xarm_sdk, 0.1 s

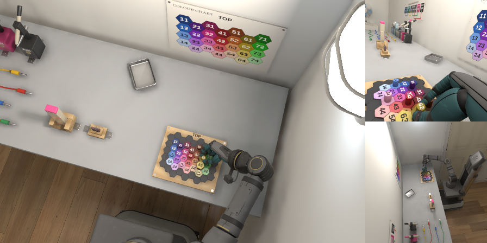R 430 -136 850, -29 51 -81, 77 63 12, 3, tips 13 27 104, 13 49 105, 6 37 56. Base. Camera 133 -147 2144, 29 8 -95, 26 -96 0
arm.set_servo_cartesian([430.3, -136.5, 849.8, 171.7, -35.4, 133.9])
arm.set_gripper_position(34)
arm.move_thumb(13.0, 27.4, 104.3)
arm.move_index(13.2, 49.4, 105.1)
arm.move_middle(5.6, 37.1, 55.6)
base.move(0.0, 0.0, 0.0)

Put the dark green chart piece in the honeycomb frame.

arm.set_servo_cartesian([429.6, -136.8, 844.7, 167.7, -35.9, 136.7])
arm.set_gripper_position(3)
arm.move_thumb(14.5, 33.5, 103.1)
arm.move_index(13.6, 43.4, 103.3)
arm.move_middle(5.5, 37.0, 55.9)
base.move(-0.1, -0.1, 0.0)
